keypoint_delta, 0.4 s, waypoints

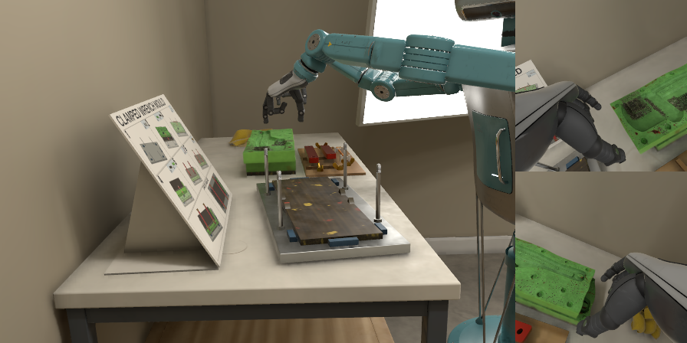R 115 155 1691, -5 94 -33, -98 1 18, 54, tips 15 0 125, 15 93 126, 6 44 74. L 61 158 1236, 3 94 35, 100 -1 -5, 53, tips 15 -1 125, 15 -94 125, 6 -44 74. Base. Camera 1136, -1 24 97, 100 5 0

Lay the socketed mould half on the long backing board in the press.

R498503502497499501506499499t500500500i500500500m500500499 L498501503506501498497501499t500501500i500500500m500500499 B531443539
